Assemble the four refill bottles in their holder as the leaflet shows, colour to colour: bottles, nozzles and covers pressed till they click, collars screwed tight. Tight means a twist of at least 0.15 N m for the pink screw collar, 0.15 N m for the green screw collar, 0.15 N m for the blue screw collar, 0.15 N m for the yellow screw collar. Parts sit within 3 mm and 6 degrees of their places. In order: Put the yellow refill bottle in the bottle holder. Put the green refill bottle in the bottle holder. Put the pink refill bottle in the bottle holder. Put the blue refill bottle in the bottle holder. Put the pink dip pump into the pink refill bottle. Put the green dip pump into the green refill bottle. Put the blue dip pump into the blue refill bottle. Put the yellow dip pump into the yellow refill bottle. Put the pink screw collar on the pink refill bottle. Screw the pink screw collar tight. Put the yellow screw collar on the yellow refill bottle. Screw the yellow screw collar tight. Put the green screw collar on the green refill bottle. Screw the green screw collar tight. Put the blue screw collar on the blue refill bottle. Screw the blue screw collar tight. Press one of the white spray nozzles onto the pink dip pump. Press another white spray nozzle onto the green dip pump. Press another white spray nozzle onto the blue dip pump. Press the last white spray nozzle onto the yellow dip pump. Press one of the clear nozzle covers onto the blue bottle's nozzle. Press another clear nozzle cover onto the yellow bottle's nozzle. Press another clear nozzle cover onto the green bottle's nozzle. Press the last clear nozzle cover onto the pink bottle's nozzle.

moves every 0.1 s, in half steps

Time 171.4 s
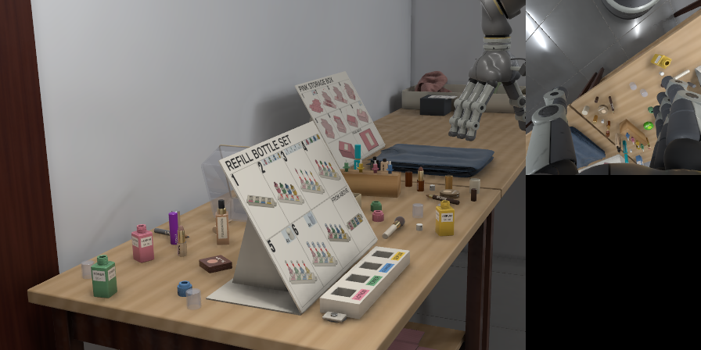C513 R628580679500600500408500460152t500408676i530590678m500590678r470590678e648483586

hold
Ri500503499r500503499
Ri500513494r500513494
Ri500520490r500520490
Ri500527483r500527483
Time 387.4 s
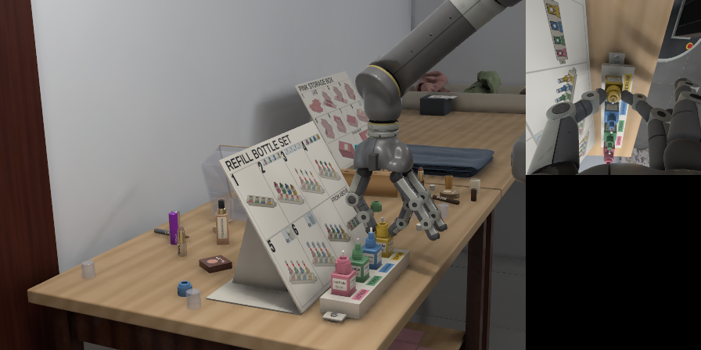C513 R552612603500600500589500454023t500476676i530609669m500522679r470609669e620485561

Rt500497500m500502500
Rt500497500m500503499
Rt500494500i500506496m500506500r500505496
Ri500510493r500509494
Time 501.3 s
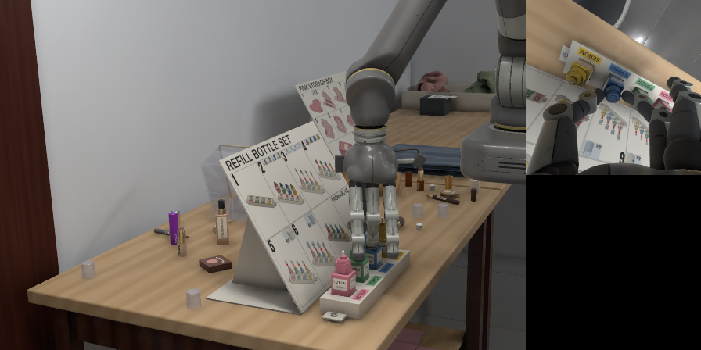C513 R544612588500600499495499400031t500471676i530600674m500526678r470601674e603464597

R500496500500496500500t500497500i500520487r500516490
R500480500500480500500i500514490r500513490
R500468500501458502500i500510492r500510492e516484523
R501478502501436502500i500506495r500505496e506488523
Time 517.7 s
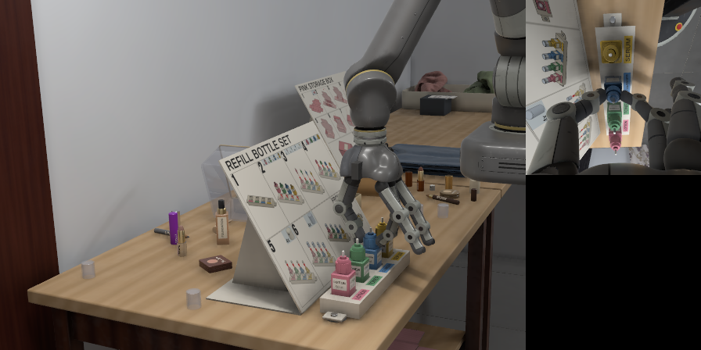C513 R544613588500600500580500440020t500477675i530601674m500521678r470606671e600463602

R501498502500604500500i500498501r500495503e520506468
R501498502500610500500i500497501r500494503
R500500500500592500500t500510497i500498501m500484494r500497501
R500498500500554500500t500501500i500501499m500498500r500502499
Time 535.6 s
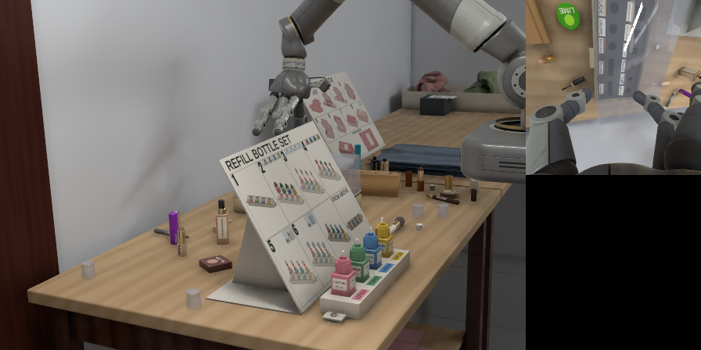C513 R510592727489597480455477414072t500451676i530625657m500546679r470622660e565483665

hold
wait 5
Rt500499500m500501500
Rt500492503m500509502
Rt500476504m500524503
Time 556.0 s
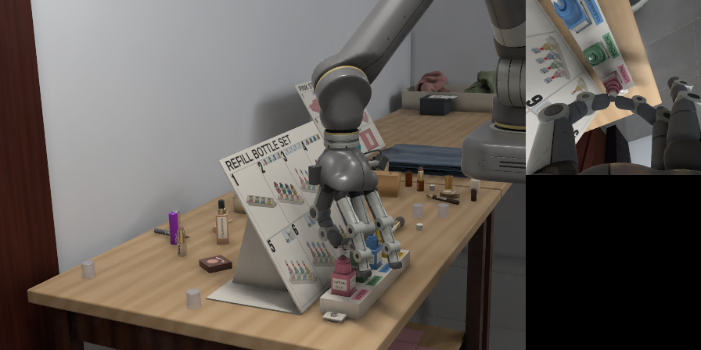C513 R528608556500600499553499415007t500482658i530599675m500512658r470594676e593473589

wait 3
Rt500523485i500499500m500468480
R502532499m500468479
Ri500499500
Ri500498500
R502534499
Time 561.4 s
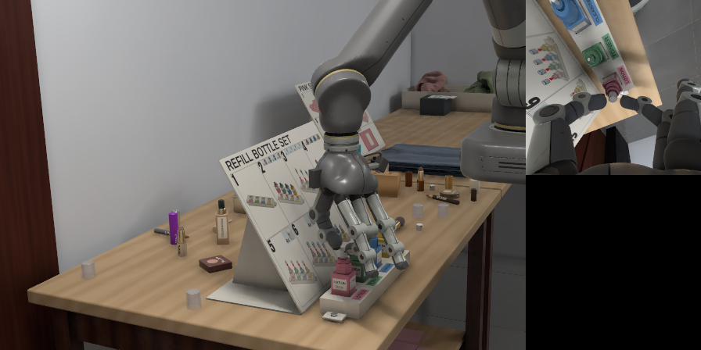C513 R528609556501600499554499416021t500477658i530613667m500521660r470611667e593473589

R500488500i500510492r500511493e509496498
R500466500i500510492r500508495e518488506
R500440500r500507494e524476519
R500416500r500505496e531468529
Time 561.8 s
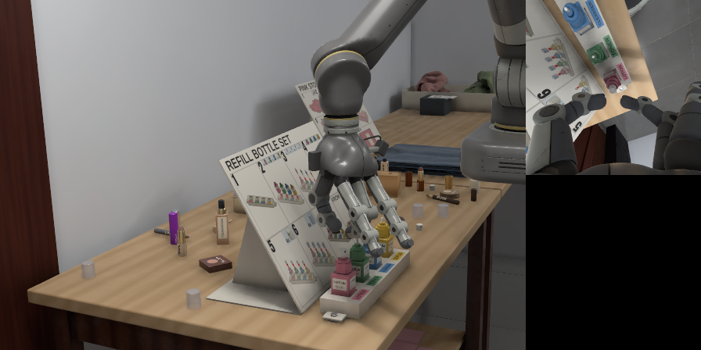C513 R528599556501600499554499416021t500477658i530624658m500521660r470622660e596470591

R498402501500504500500i500501499
R494400505500512500500
R480408514502524499500
R460420527502536499500i500502498
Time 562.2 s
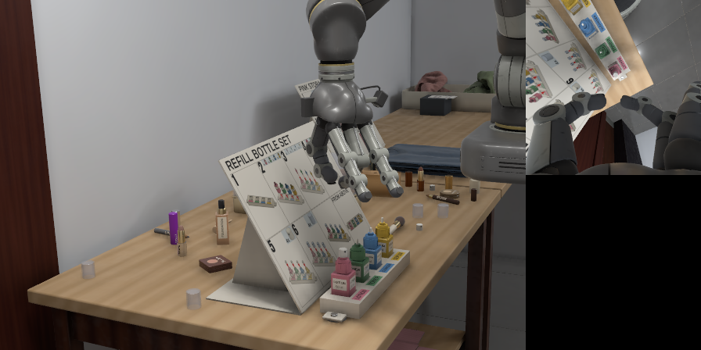C513 R525578559500600499542499409021t500477658i530623659m500521660r470625657e602464599

R443434541502544499500
R434446552502546499500e484506500
R429458558500546500500e475512495
R427466560500546500500e469514497
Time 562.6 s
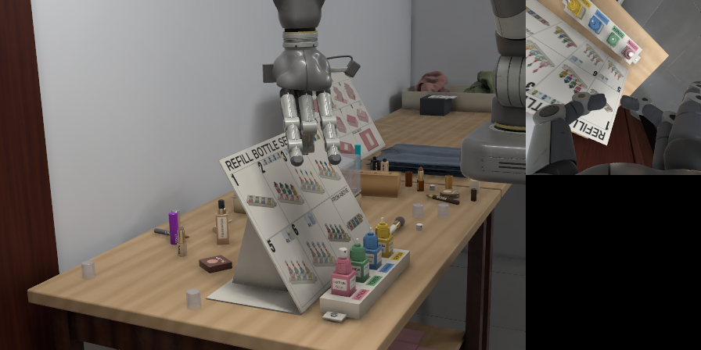C513 R510566570500600499507499400021t500477658i530623659m500521660r470625657e599464600

R428472567500546500500e463516499
R431478570500546500500e462518501
R434484575500548500500e460520502
R438488579500548500500e461520503
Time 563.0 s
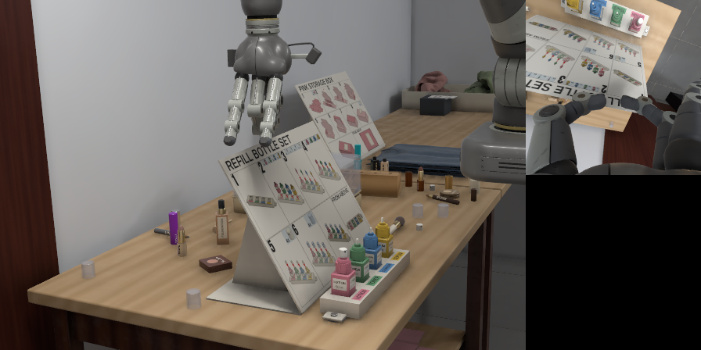C513 R495562586500600499470499405021t500477658i530623659m500521660r470625657e591468601

R444490583500548500500
R450494588501550502500
R457500592501552502500
R465506593500552500500
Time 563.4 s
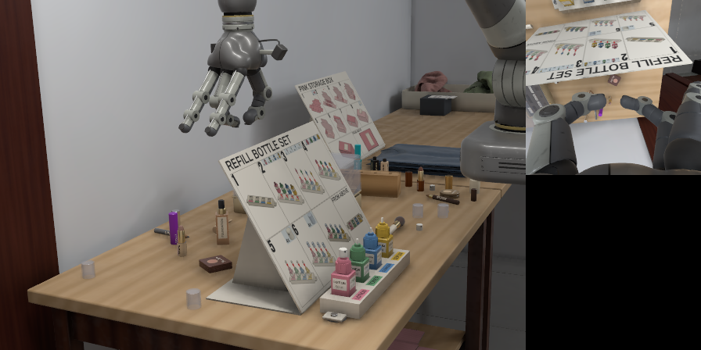C513 R484561606500600499435499424021t500477658i530623659m500521660r470625657e582472603

R474510597500552500500
R483512599501552502500e478512511
R496516599501552502500e484508508
R506522596500550500500e486504511
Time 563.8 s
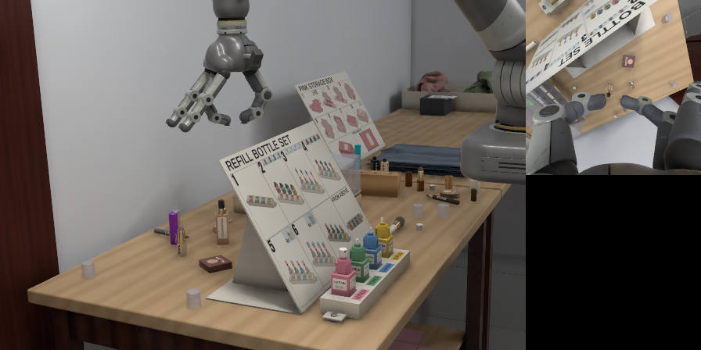C513 R481564628499600499410499456021t500477658i530623659m500521660r470625657e576475606

R515528597500548500500e489502512
R522532593501548502500e492502509
R530536590501546502500e494504508
R536540584500544500500e492504509
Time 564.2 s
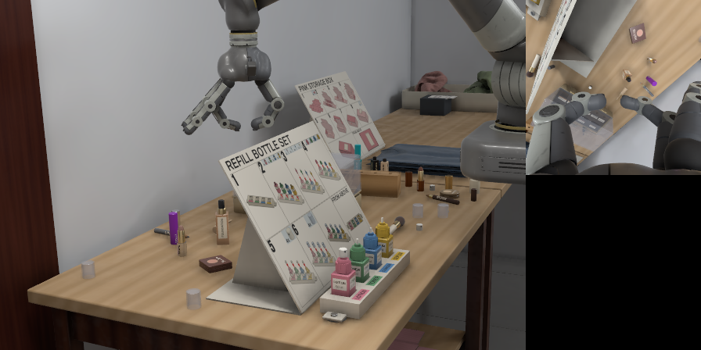C513 R487572649499600500400499491021t500477658i530623659m500521660r470625657e574476608

R539546582500544500500e489506506
R542550577501542502500e488508505
R543558568500540500500e484512503
R541566562502538499500
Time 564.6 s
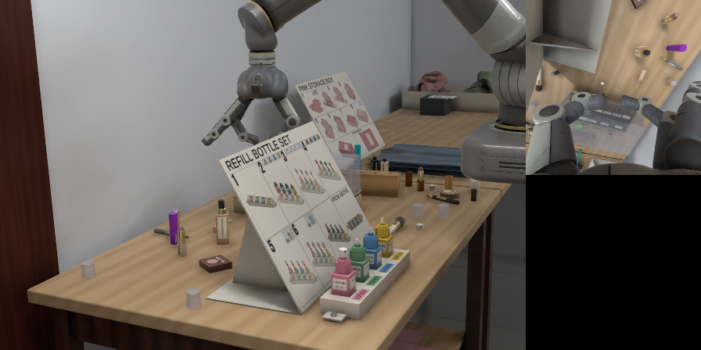C513 R496584665499600500403499524021t500477658i530623659m500521660r470625657e571478610

R535576552502536499500
R530586537501534502500
R523592525501526502500e466540494
R520596515500514500500e463544496
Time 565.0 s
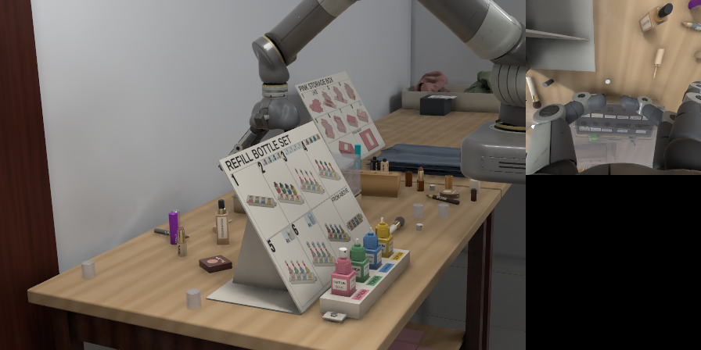C513 R502604673499600500411499546021t500477658i530623659m500521660r470624657e563485610

R518594509e466540502
R518586509501502502500
R516572507
R513556503
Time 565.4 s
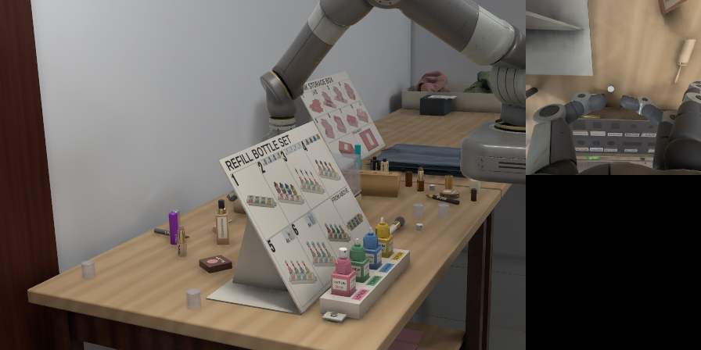C513 R506622675499600500412499547021t500477658i530623659m500521660r470624657e556494611

R507536502
R504516502
hold
hold
hold
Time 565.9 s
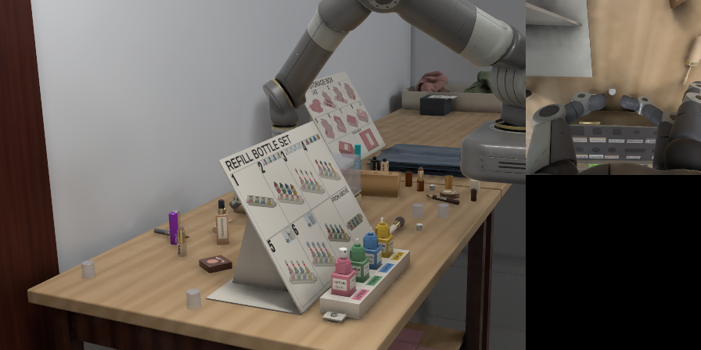C513 R506625675499600501412499547021t500477658i530623659m500521660r470624657e554496612

hold
R501510502
R501520504i500502498
R501526504t500502499i500501499m500497499r500499501
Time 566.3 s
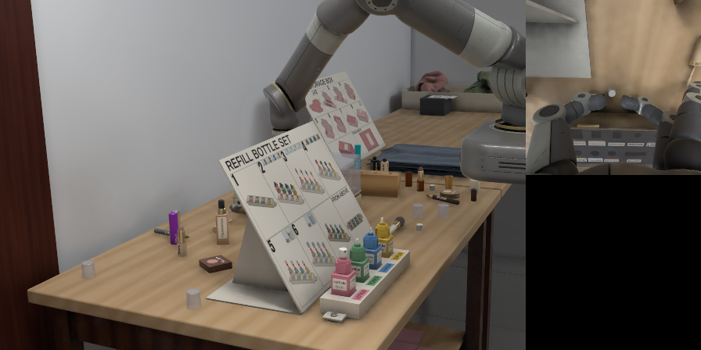C513 R507628675499600501412499547021t500477658i530622659m500521660r470624657e554497613

R501526502t500503500i500502498m500497500r500500499
R501520502t500502499i500502498m500498499r500499500
R500512500t500501501i500503497m500499501r500501499e493512498
R500506500t500501499i500502498m500497499r500503498
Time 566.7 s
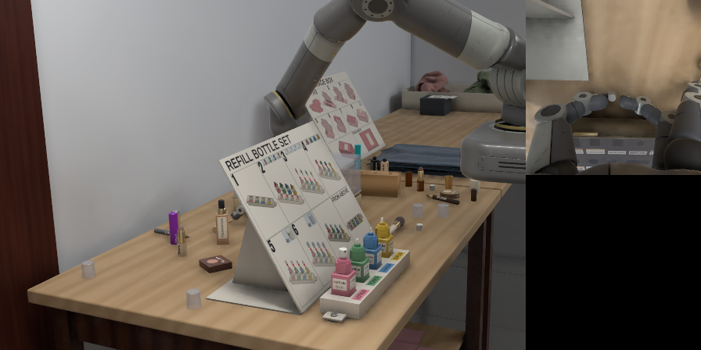C513 R507632675499600501412499547017t500479658i530621660m500519660r470620661e552500613

Rt500501501i500503497m500500501r500505496
Ri500505496
Rt500503501i500504496m500497501
Rt500505500m500495500
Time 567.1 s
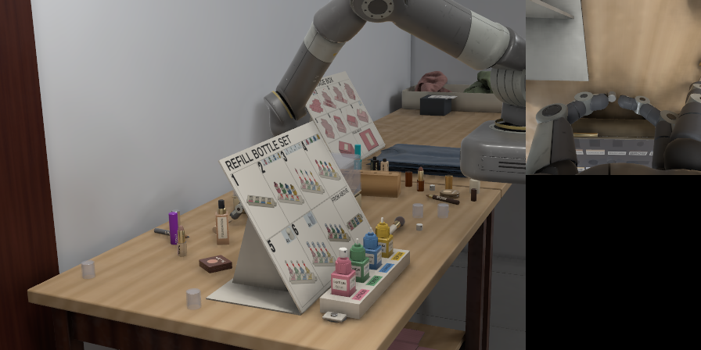C513 R507632675499600501412499547013t500481658i530624658m500517660r470623658e551500613

Rt500505500m500495500
Rt500504500m500495500
Rt500504500m500495500
Rt500501499i500499501m500497498r500501499
